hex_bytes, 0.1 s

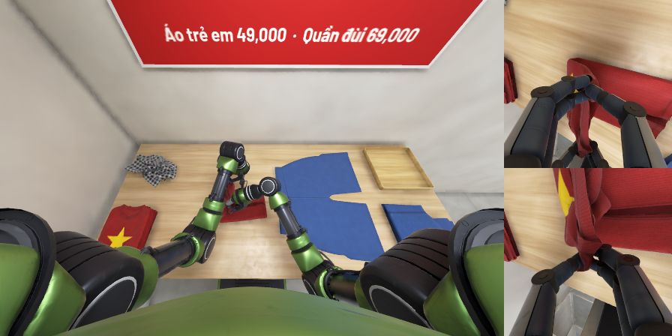R -84 752 265, -41 91 -5, 90 41 13, 0, tips 0 -8 145, 12 4 147, -12 2 147. L -102 746 402, -40 91 -5, 90 41 13, 0, tips 0 5 141, 12 -6 145, -12 -5 144. Base. Head 0 57. Camera 1678, 0 84 54, 100 0 0

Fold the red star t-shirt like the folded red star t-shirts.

80086980783F8097FBFFF8008008008008008008008008008008578068427ED808FFF800800800800800800800800800800800800800800
